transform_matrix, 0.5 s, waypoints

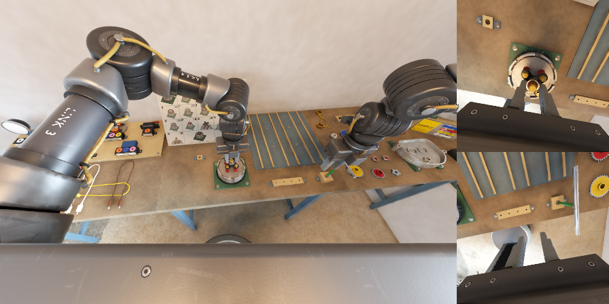R 384 -344 193, 0 0 -100, 12 -99 0, 30. L 458 -14 120, 0 0 -100, 11 -99 0, 26. Base. Head 0 54. Camera 123 0 638, 58 0 -81, 0 -100 0
right matrix: 0.993 0.117 0.003 0.384 0.117 -0.993 0.003 -0.344 0.003 -0.003 -1.000 0.193; gripper: 0.030
left matrix: 0.994 0.105 -0.001 0.458 0.105 -0.994 0.004 -0.014 0.000 -0.004 -1.000 0.120; gripper: 0.026
base: 0.000 0.000 0.000
head: -0.001 0.948

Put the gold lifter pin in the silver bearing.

right matrix: 0.993 0.117 0.004 0.385 0.117 -0.993 0.000 -0.345 0.004 0.000 -1.000 0.193
left matrix: 0.994 0.105 -0.002 0.451 0.105 -0.994 0.004 0.021 -0.002 -0.004 -1.000 0.158
base: 0.000 0.000 0.001
